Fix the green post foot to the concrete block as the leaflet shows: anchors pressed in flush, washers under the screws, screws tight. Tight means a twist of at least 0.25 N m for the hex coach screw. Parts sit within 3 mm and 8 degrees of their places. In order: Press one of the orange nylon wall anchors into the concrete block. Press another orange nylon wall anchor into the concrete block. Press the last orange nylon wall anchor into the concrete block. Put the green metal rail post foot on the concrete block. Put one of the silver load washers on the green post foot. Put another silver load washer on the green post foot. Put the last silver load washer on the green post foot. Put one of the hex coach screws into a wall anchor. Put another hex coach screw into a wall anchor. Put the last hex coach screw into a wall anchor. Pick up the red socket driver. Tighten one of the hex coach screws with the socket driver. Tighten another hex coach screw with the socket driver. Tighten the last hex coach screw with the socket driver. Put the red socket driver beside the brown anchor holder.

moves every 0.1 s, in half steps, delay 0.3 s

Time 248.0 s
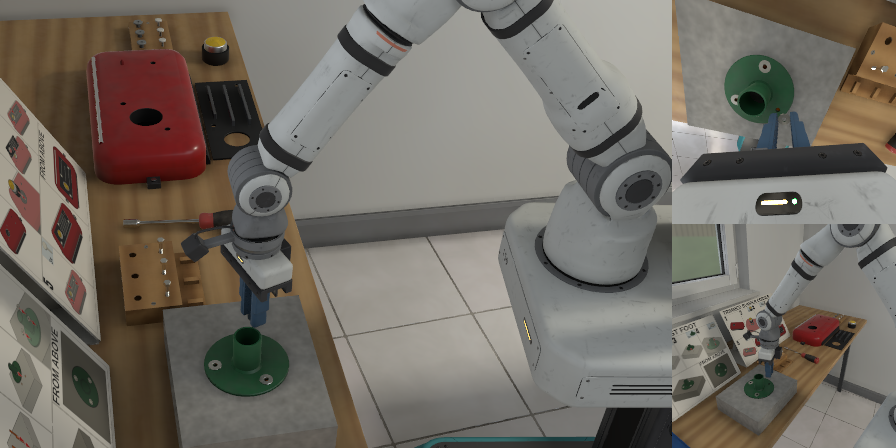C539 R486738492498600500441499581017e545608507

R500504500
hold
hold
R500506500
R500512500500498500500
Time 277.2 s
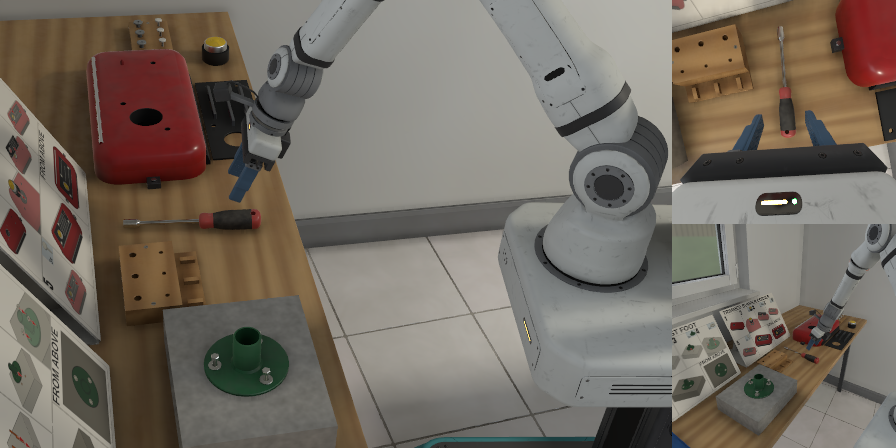C539 R472743574462592496488500599060e544613553

R506538501
R509556504
R509558504
R507556504
R504552501
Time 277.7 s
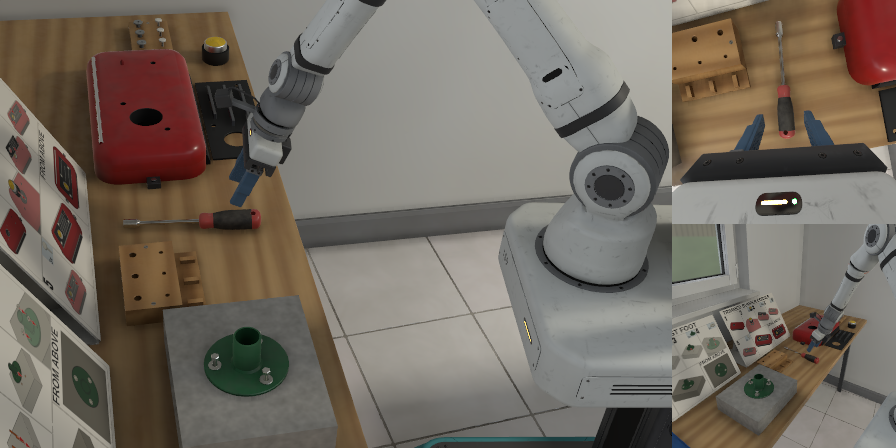C539 R472747574461592496488499599052e542615554

R500546500
R500536500
R500520500
R500508500
hold
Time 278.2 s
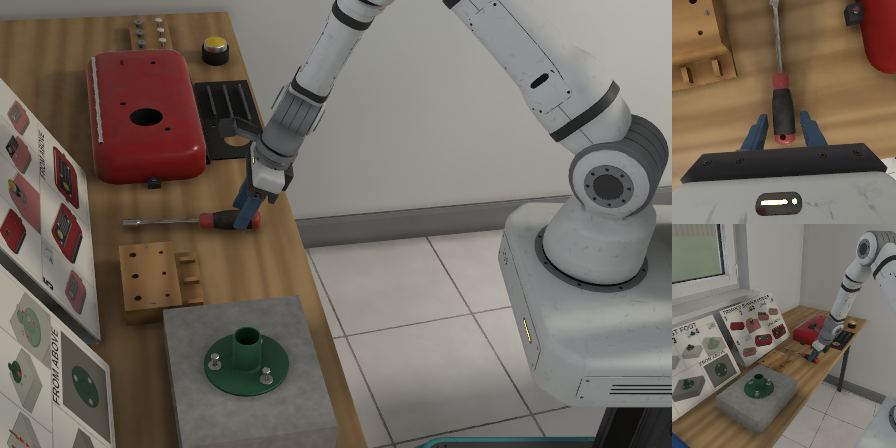C539 R474761575462592496488500599046e535624558

hold
hold
R500498500500500500460
R500498500500500500460
R500500500500500500460
R500500500500500500463
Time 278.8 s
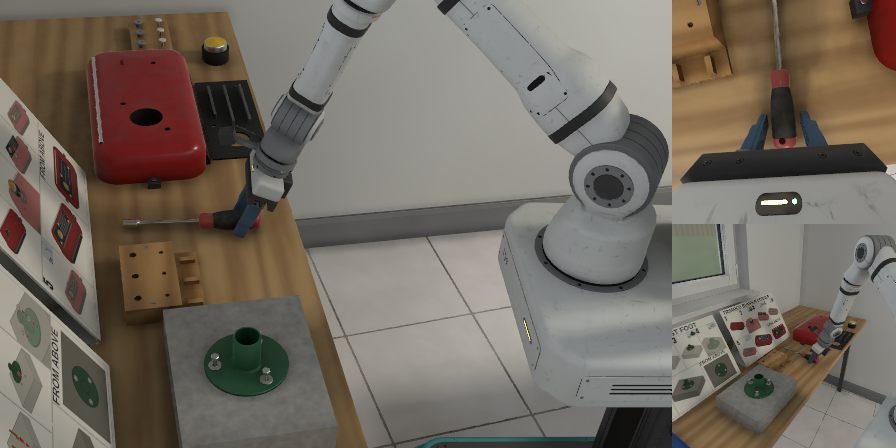C539 R474764575462592496488499599046e534626559

hold
hold
R500490500
R500474500
R500446500
R500416500
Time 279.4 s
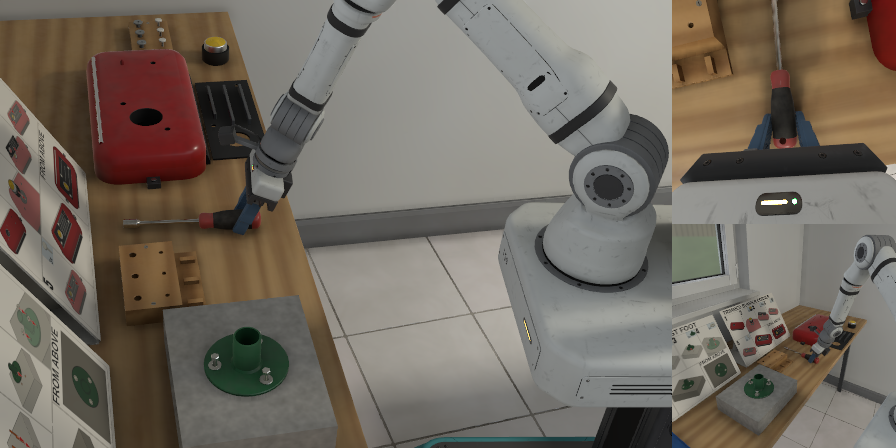C539 R474764575462592496488499599032e534626559

R501394496
R503388488497502497500
R503392470493506494500
R502398453490512490500
R504406435487514485500
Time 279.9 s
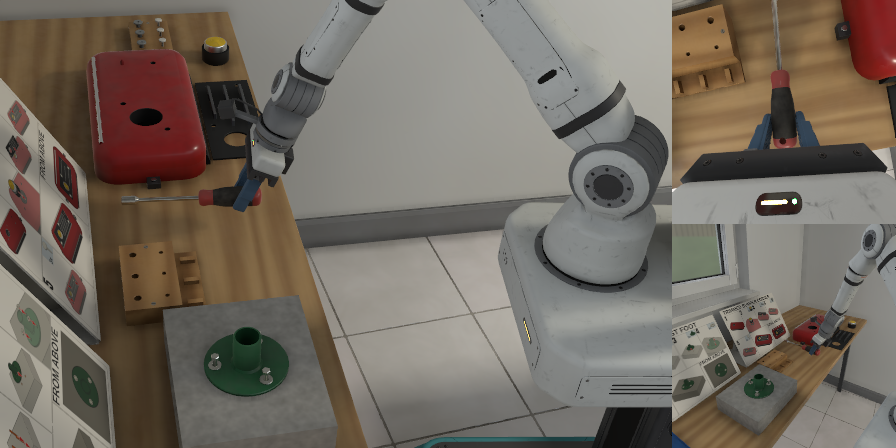C539 R474748574462592496488499599032e542615555

R506412428484518480500
R507418422480520479500
R505422419480522479500
R505430423478522479500
R505442431476524480500
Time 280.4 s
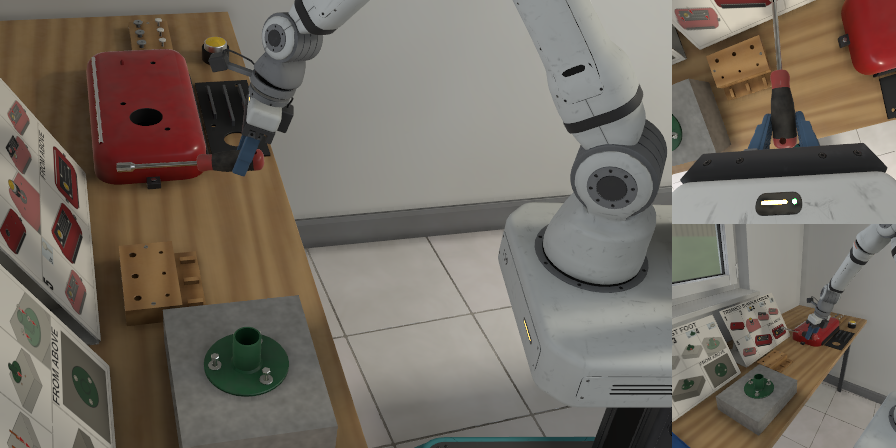C539 R474725564469595492496507600032e554602544

R503454439473524482500
R504462446473524482500
R503470449473524482500
R502476453475526482500
R503478458475524482500
